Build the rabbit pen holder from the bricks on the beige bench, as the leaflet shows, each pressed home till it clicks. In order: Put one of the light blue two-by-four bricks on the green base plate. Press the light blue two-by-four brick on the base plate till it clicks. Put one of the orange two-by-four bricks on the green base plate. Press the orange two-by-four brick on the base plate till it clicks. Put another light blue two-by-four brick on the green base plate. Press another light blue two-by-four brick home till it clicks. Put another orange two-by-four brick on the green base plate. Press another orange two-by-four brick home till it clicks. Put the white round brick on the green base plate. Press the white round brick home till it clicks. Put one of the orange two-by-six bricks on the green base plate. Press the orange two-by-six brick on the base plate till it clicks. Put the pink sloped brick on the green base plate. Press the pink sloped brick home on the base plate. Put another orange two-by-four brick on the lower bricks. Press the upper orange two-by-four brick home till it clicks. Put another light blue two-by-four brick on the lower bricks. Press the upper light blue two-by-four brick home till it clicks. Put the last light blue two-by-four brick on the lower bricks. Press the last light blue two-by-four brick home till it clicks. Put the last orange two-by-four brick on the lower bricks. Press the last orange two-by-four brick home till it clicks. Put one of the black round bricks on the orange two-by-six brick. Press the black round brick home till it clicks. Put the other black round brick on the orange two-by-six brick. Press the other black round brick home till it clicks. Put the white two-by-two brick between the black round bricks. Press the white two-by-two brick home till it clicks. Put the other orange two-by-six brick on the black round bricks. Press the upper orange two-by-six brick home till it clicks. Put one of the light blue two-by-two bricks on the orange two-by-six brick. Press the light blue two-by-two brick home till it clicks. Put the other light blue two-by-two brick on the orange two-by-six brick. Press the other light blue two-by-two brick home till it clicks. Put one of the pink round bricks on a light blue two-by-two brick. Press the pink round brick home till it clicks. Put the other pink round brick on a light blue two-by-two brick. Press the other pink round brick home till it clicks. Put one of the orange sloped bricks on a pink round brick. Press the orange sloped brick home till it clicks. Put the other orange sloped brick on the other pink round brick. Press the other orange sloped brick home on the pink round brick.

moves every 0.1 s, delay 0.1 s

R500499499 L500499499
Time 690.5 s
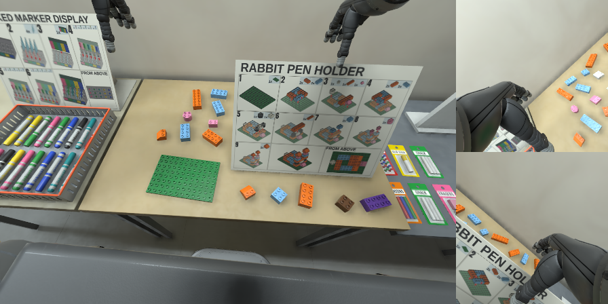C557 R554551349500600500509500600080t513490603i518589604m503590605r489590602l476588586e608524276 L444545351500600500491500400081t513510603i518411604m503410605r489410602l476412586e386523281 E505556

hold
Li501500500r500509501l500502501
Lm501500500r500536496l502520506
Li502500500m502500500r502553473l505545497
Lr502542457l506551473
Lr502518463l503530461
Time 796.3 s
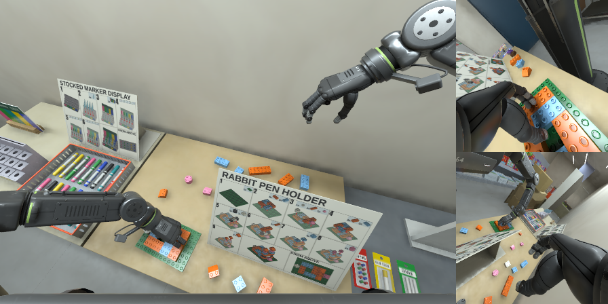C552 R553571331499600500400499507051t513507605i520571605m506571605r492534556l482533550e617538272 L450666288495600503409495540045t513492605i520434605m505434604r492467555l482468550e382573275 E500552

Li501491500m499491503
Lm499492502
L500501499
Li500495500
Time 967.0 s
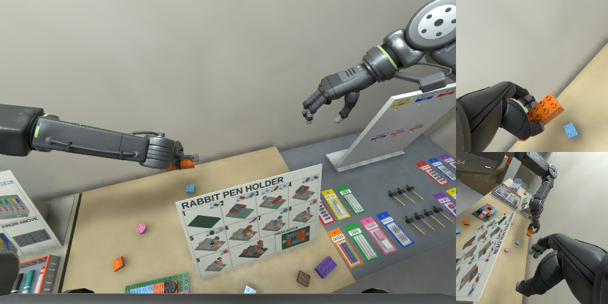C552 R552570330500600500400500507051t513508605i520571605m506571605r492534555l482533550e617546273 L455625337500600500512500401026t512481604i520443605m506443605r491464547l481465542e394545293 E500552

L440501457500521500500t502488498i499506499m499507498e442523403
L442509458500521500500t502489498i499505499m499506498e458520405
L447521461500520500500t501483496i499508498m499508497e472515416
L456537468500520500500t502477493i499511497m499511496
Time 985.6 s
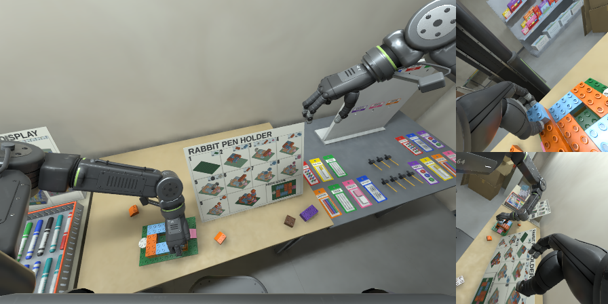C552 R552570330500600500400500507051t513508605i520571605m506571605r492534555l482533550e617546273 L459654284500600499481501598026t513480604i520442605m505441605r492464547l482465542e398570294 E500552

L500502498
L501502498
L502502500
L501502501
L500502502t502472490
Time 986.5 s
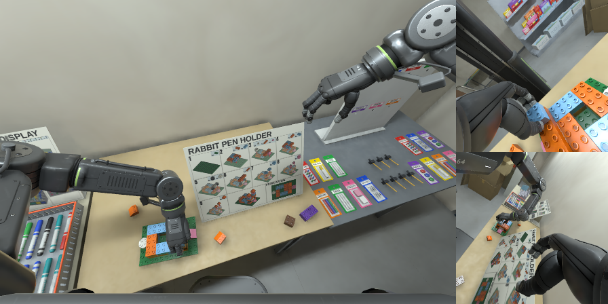C552 R552570330500600500400500507051t513508605i520571605m506571605r492534555l482533550e617546273 L459654284500600499481501598026t512480604i520441605m505441605r492464547l482465542e398570294 E500552

hold
L500501499
hold
hold
hold
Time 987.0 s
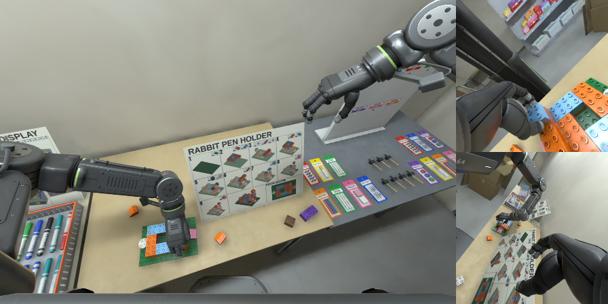C552 R552570330500600500400500507051t513508605i520571605m506571605r492534555l482533550e617546273 L459654284500600499481501598026t513480604i520442605m505441605r492464547l482465542e398570294 E500552

Lt502479494i499510497m500509497
L499500499t501493498i499503499m500503499
Lt500501500i500499500m500499500
Lt500501500i500499500
L499498499t500501500i500498500m500498500
L500495499t500502500i500498500m500498500
L500488499t500505500i500496500m500495500r500501501l500501501
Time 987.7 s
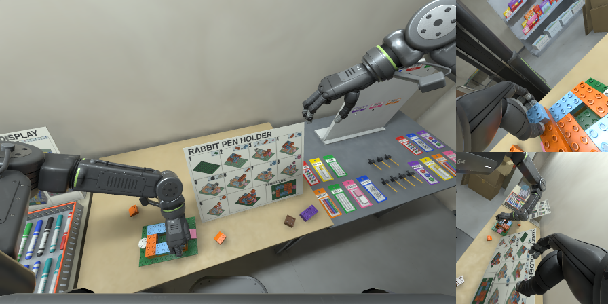C552 R552570330500600500400500507051t513508605i520571605m506571605r492534555l482533550e617546273 L459654284500600499481501598030t512482604i520439605m505439605r492464547l482465542e398570293 E500552

L499482500501500500500
L497482508504500500500t500508500i500492500m500492500r500502505l501502504
L495487517506501501500t500507500i500493500r500500504e498487502
L495493521507501501500r500501503l501502503e501488504
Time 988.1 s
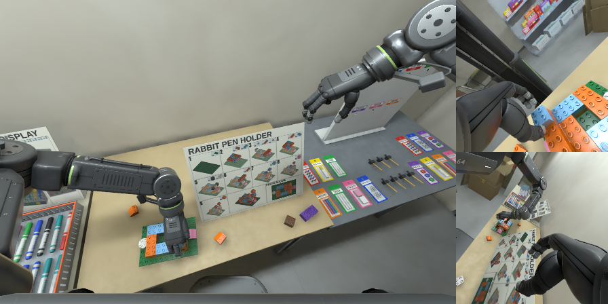C552 R552570330500600500400500507051t513508605i520571605m506571605r492534555l482533550e617546273 L459649285500600501481499598041t512488604i520434605m505433605r492465549l482466544e396568293 E500552

L495499519506501501500r500500502l500500504e503493504
L497503512505501501500l500500503
L498505505r500500502
L499507501l500500501
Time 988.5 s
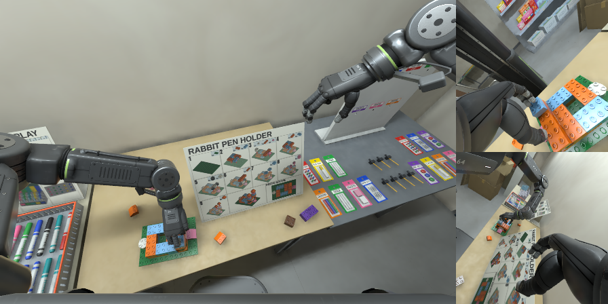C552 R552570330500600500400500507051t513508605i520571605m506571605r492534555l482533550e617546273 L458648291499600507482493598051t512493604i520429605m506429605r492466553l482467549e396565294 E500552

L499508499r500500502
L500510499
L500511499
L500511499m500499501
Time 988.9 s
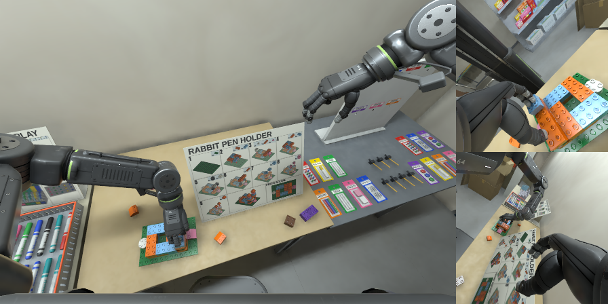C552 R552570330500600500400500507051t513508605i520571605m506571605r492534555l482533550e617546273 L457650292498600509482491598051t512493604i520429605m505430604r492466555l482467550e397566294 E500552

L499511499
L499510500i499498501m500497502
hold
Li499497501m499496502
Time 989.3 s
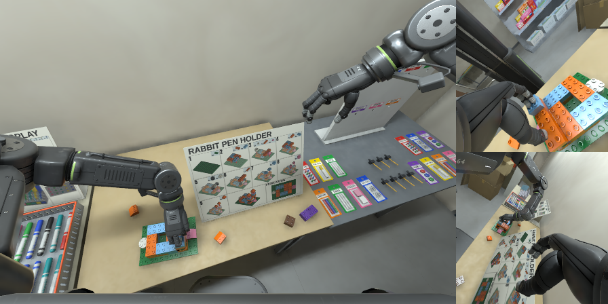C552 R552570330500600500400500507051t513508605i520571605m506571605r492534555l482533550e617546274 L458652292499600507482493598049t512493604i520431605m506431604r492466555l482467550e397567295 E500552

Li499496501m499495502
hold
Li499495501m500494502
L500508500
L499505501i499495501m500493502
L499502501i499495501
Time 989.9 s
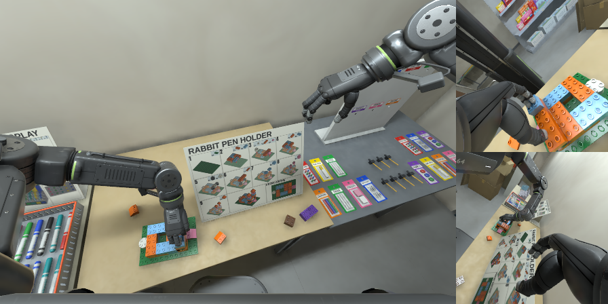C552 R552570330500600500400500507051t513508605i520571605m506571605r492534555l482533550e617546274 L457651292499600506482494598050t512493604i520431605m505431605r492466555l482467550e398567295 E500552

L499500501i499495501
L499498500m500494502
L499496499
L500491499i500498500
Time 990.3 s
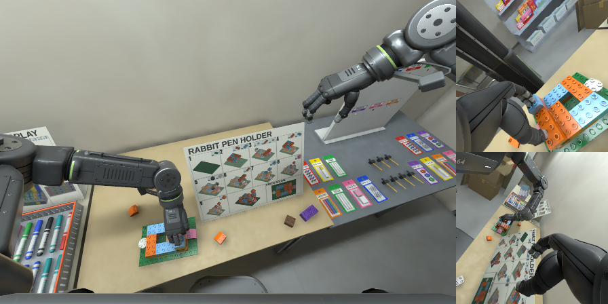C552 R552570330500600500400500507051t513508605i520571605m506571605r492534555l482533550e617546273 L457651292498600507482492598053t512493604i519427606m505427606r492466555l482467550e397566294 E500552

L500486498m500497500
L494481502500496500500i501502500m500501499
L482478507500489500500i501503499m500504498
L467480516499481500500i500503499
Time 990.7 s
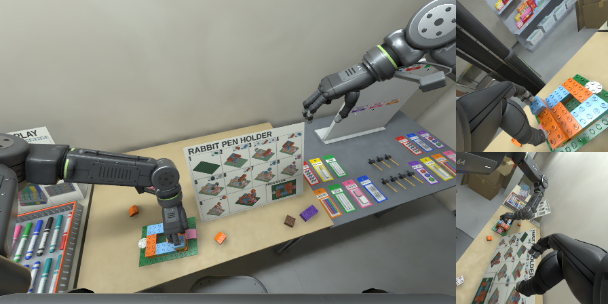C552 R552570330500600500400500507051t513508605i520571605m506571605r492534555l482533550e617546273 L457647292498600508481491598056t512493604i519426606m505424607r492466555l482467550e396564293 E500552

L453485523499473500500m500503499e465486465
L443492529499467500500e465487461
L439497533499462499500e470490462
L440500536499460499500e476495466
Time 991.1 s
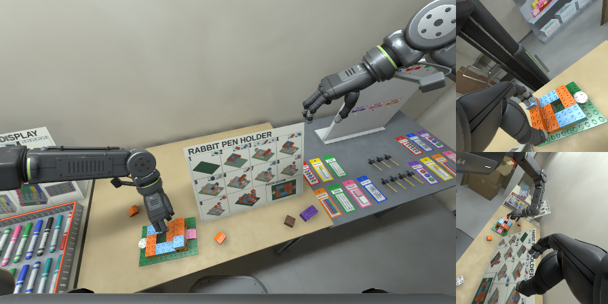C552 R552570330500600500400500507051t513508605i520571605m506571605r492534555l482533550e617546273 L444641299496600507456492589052t512493604i520429605m505428605r492466555l482467550e385560283 E500552

L442501539500459500500
L446503541500459500500
L450503544500458500500
L456504548500458500500
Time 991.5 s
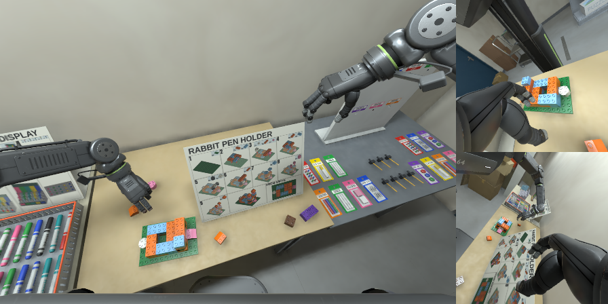C552 R552570330500600500400500507051t513508605i520571605m506571605r492534555l482533550e617546273 L425641312495600503421494561052t512493604i519429605m505429605r492466555l482467550e378558273 E500552

L463504552500458500500
L473505556500458500500e510508516
L485505559501458499500e514506522
L498505561501458499500e517508524
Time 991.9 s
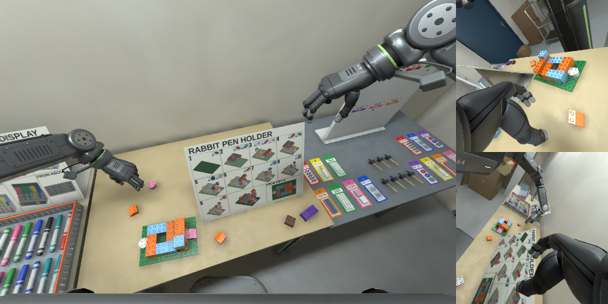C552 R552570330500600500400500507051t513508605i520571605m506571605r492534555l482533550e617546273 L412643328495600500402495517052t512493604i519429605m505429605r492466555l482467550e379560273 E500552

L512505560501458500500e519507525
L524505557501458500500e520506525
L535504553502457500500e520501525
L543503549502457499500e523495528
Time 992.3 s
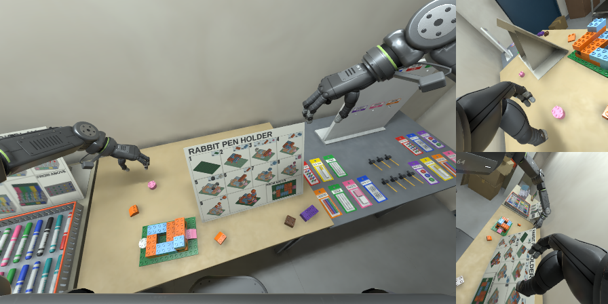C552 R552570330500600500400500507051t513508605i520571605m506571605r492534555l482533550e617546273 L413645348496600497405496470052t512493604i519429605m505429605r492466555l482467550e384563281 E500552

L549503545502458499500e528490532
L553504542502459500500e537485538
L557506538503460500500e551476546
L552505532503466499500e563469549
